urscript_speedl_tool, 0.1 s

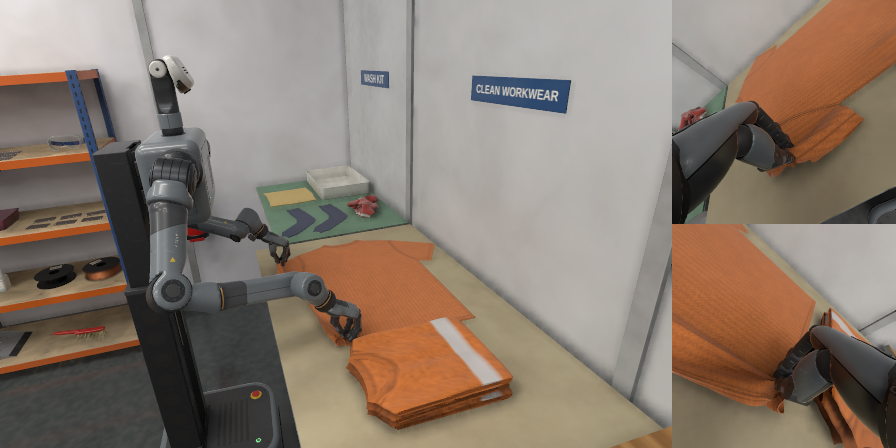R -13 767 1012, 1 100 0, 96 -1 28, 0, tips 15 34 122, 23 44 122, 6 46 124, -13 47 121. L -264 747 1454, 0 100 -1, -96 0 -28, 0, tips 15 -39 124, 24 -52 125, 6 -52 125, -13 -48 121. Base. Camera 791, -2 38 92, 100 6 0

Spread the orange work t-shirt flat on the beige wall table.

speedl(in_tool([-0.004, 0.012, -0.038, 0.00, 0.00, 0.00]), a=5) # right
rq_move(255) # right
set_thumb([0.000, 0.000, 0.000]) # right
set_index([0.000, 0.000, 0.000]) # right
set_middle([0.000, 0.000, 0.000]) # right
set_ring([0.000, 0.000, 0.000]) # right
speedl(in_tool([0.004, -0.047, -0.087, 0.00, 0.00, 0.00]), a=5) # left
rq_move(255) # left
set_thumb([0.000, 0.000, 0.000]) # left
set_index([0.000, 0.000, 0.000]) # left
set_middle([0.000, 0.000, 0.000]) # left
set_ring([0.000, 0.000, 0.000]) # left
set_base([0.000, 0.000, 0.00])
